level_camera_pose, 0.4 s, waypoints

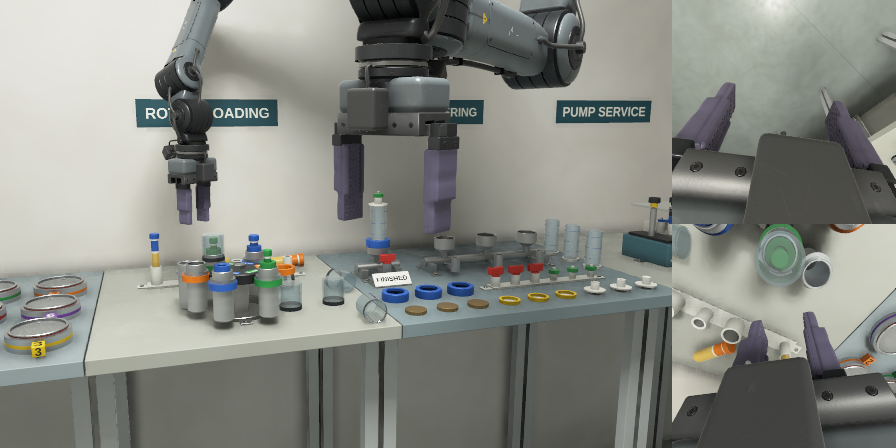R -298 213 1277, -1 100 0, -54 -1 -84, 39. L 52 93 576, 0 100 0, -72 0 69, 94. Base. Camera 394, 0 18 98, 100 0 0
R426553569499600500446499416039 L513523394500600500428500569094 B500500500

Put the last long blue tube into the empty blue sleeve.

R397557595500600500446500416039
